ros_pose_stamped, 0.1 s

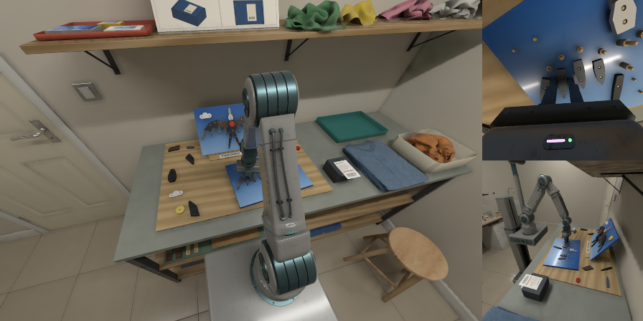R 476 -27 867, 0 0 -100, -27 -96 0, 22. Base. Head -14 47. Camera 0 130 1542, 66 -17 -73, -25 -97 0
pose: {position: {x: 0.4757, y: -0.0274, z: 0.8671}, orientation: {x: -0.991, y: 0.135, z: 0.001, w: 0.002}}
gripper: {position: 0.0224}
base: {forward: 0.0000, left: 0.0000, turn_left: 0.000}
head: {pan: -0.253, tilt: 0.821}

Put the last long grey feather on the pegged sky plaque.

pose: {position: {x: 0.4757, y: -0.0274, z: 0.8720}, orientation: {x: -0.991, y: 0.134, z: 0.001, w: 0.003}}
gripper: {position: 0.0223}
head: {pan: -0.252, tilt: 0.822}
